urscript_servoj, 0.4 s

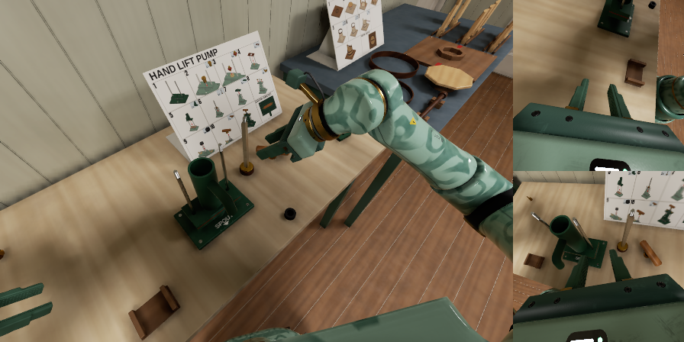R joints 45 42 -36 126 -144 88 -23, 475 -109 235, 40 58 -71, 82 -57 0, 40. L joints -39 41 38 127 -112 79 -82, 296 355 119, 41 -58 -70, -81 -58 0, 36. Torso joints 315. Base. Head -12 52. Camera 147 -14 583, 60 -13 -79, -21 -98 0
servoj([0.7913, 0.7350, -0.6367, 2.1952, -2.5164, 1.5415, -0.3942]) # right
rq_move(163) # right
servoj([-0.6866, 0.7176, 0.6549, 2.2228, -1.9482, 1.3850, -1.4284]) # left
rq_move(172) # left
set_torso([0.315])
set_base([0.000, 0.000, 0.0000])
set_head([-0.2105, 0.9077])

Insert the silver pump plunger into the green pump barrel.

servoj([0.7940, 0.7335, -0.6396, 2.1996, -2.5215, 1.5452, -0.3898]) # right
servoj([-0.6906, 0.7147, 0.6590, 2.2202, -1.9440, 1.3861, -1.4358]) # left
set_base([0.032, -0.057, 0.0042])
